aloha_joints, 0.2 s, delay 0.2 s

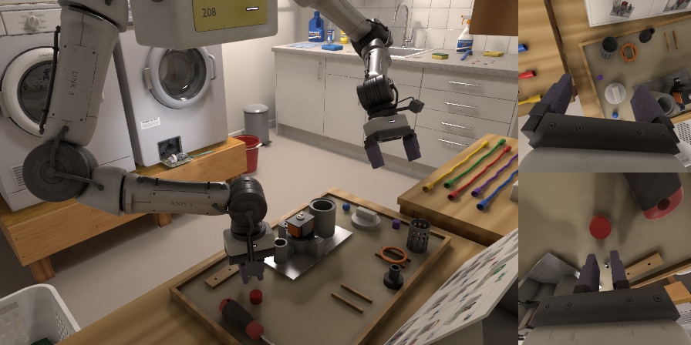R joints 6 33 -54 103 24 -80 -99, 293 -173 41, 0 1 -100, -48 -88 0, 21. L joints 17 58 -61 123 15 -51 -132, 388 231 192, 54 -25 -80, -42 -91 0, 94. Torso joints 748. Base. Camera 761 -579 570, -65 62 -43, 70 71 -4
[0.301, 1.011, -1.068, 2.148, 0.255, -0.882, -2.310, 1.00, 0.100, 0.572, -0.935, 1.794, 0.426, -1.388, -1.723, 0.22, 0.748, 0.000, 0.000, 0.000]

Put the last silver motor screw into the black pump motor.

[0.301, 1.011, -1.068, 2.148, 0.255, -0.882, -2.311, 1.00, 0.101, 0.560, -0.945, 1.755, 0.413, -1.362, -1.731, 0.22, 0.748, 0.000, 0.000, 0.000]
